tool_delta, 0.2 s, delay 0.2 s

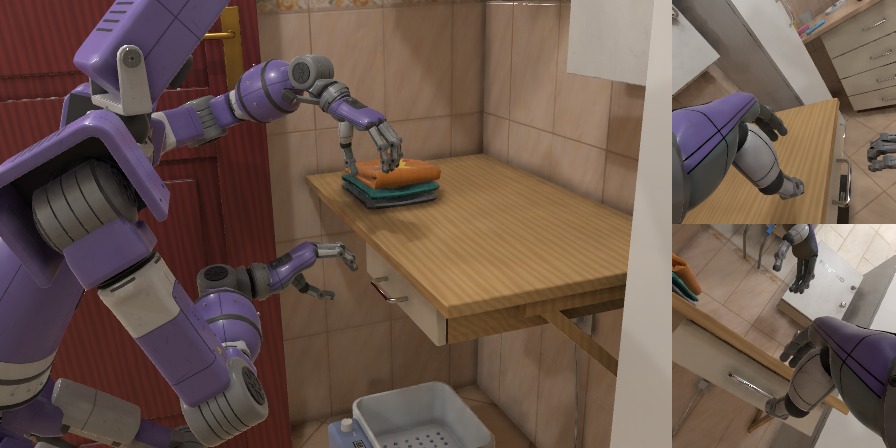R -20 511 1166, 79 56 26, 53 -83 17, 53, tips 15 13 124, 21 81 125, 4 81 125, -13 82 122. L 48 328 1258, 17 98 -14, -77 22 61, 63, tips 15 -8 124, 21 -86 125, 4 -86 125, -13 -86 122. Base. Camera 1268, -2 33 94, 100 5 0

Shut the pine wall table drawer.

R495495474503500500515t500492500i500507500m500508500r500508500 L505498493500499496507t500503500i500497500m500497500r500497500
